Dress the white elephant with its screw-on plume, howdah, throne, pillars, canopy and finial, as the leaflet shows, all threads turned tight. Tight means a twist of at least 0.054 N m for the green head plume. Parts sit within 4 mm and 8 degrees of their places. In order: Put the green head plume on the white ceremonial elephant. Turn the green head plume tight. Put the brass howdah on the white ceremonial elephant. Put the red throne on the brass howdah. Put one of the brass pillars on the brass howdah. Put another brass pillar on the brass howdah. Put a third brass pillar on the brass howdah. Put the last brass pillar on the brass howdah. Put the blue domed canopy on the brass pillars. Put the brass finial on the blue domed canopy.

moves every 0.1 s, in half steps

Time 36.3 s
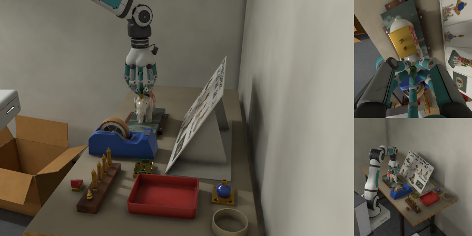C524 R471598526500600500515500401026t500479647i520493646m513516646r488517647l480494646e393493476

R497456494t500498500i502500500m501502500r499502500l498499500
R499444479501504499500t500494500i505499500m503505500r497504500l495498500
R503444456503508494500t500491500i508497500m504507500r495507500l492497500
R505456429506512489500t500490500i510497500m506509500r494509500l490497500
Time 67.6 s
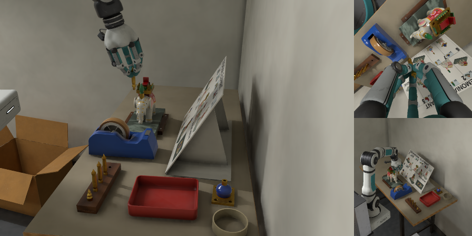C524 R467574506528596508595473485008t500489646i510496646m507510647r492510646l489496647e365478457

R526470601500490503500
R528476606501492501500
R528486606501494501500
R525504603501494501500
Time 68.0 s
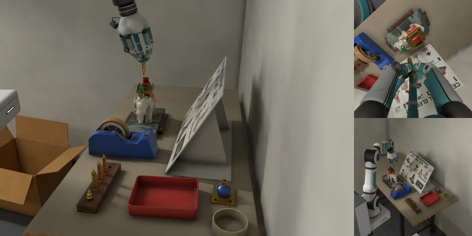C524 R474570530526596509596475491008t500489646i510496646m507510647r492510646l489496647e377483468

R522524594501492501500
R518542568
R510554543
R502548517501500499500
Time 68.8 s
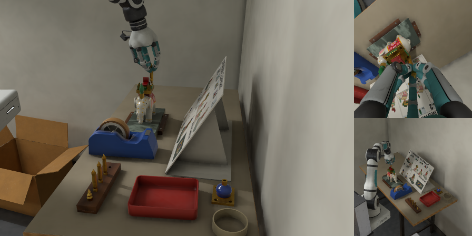C524 R478584547524596510597476494008t500489646i510496646m507510647r492510646l489496647e388491480

hold
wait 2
Rm492488491l515506490
R497496497
hold
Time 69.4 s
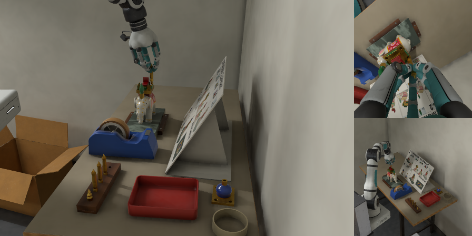C524 R478584547525596510597476494008t500489646i510496646m507510647r492510646l489496647e388491480

hold
hold
R499500499499500499500
R497504497496500498500
R497506497496500498500
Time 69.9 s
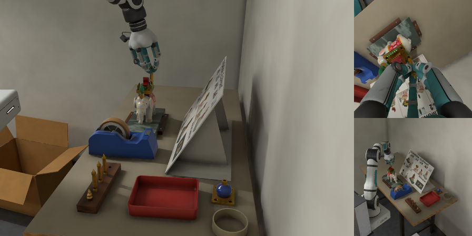C524 R478585547525596508597475495008t500489646i510496646m507510647r492510646l489496647e388492480

R499506499
R497506497
R497506497
R499504499
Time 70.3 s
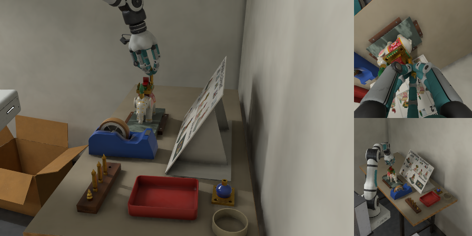C524 R478587547525596507597475495008t500489646i510496646m507510647r492510646l489496647e388492481

R499506499
R497506497
R497506497
R497504497
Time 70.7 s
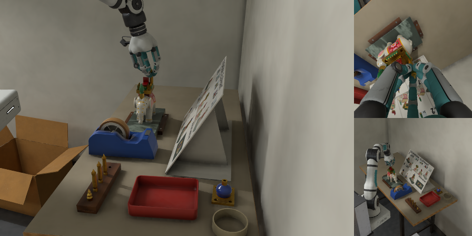C524 R478589547525596508597475495008t500489646i510496646m507510647r493510646l489496647e388493481

hold
hold
hold
R499498499t500505497i494503496m496494496r504494496l508503495
Rt500499500i499500500m500499500r500499500l501500500
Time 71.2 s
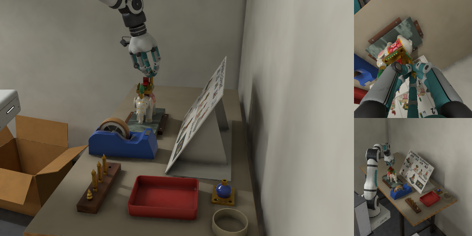C524 R478589547525596508597475495009t500489646i511497647m507510647r492510646l488496647e388493481

R499496499i501500500m500501500r500501500l499500500
Rr500501500
Rt500500499i501500499m500500499r500501499l500500499
Rt500499499m501501499r499501499l499500499
Rt500495500i505498500m503504500r497504500l495498500
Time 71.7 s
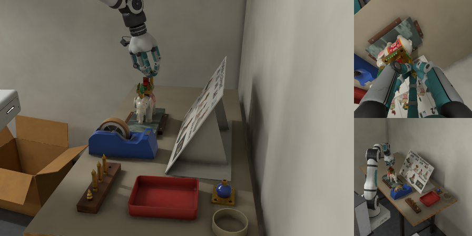C524 R478589547525596507597475495012t500487646i513496646m509512647r491512646l487496647e388493481

Rt500493500i506498500m504505499r497505500l494498499
Rt500495500m502503500r498503500l495498500
Rt500498500l498499500
R497494497t500498501i503499501m501502501r499502501l498499501
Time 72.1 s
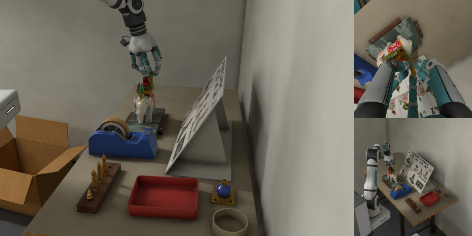C524 R478589547525596508597475495023t500481646i518494646m511516646r489516646l482494646e388493481

R499478496i502499500
R497458494m501501500
R492446477501500499500l499500500
R486448453
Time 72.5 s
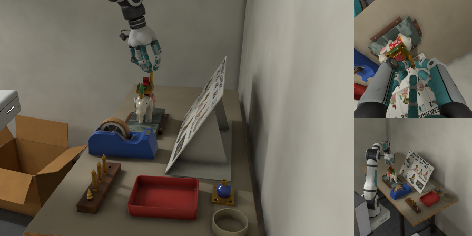C524 R477582545526596508597475495026t500479647i520494646m512517647r488517647l480494647e386490478

R480462423503502497500
R475482403503504494500
R472500394503504492500
R471510393503504492500
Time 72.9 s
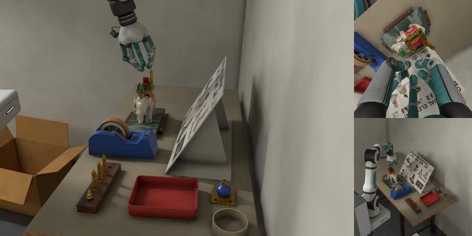C524 R472577526530595510595471492026t500479647i520493646m512517646r488517647l480494647e375482466

R471516393503506492500
R471522396503506492500
R472526397502506493500
R472528397500506494500
